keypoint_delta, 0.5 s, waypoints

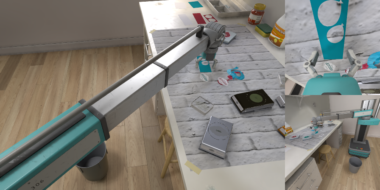R 295 637 799, 0 100 0, 100 0 -5, 70. Camera 1447, -1 72 70, 100 2 0

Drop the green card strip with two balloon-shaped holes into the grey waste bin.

R500499509541499482459498486
